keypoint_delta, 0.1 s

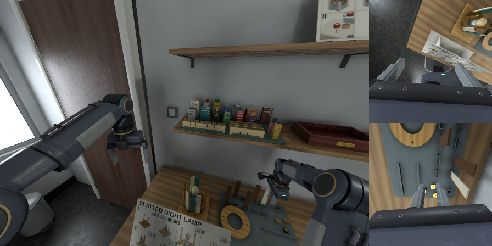R 462 639 429, 0 100 0, 18 0 98, 24. L -211 332 381, 0 100 0, 100 0 5, 110. Base. Camera 1593, 0 41 91, 100 0 0

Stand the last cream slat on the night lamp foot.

R553503519497500501502500500 L500500500 B500500500
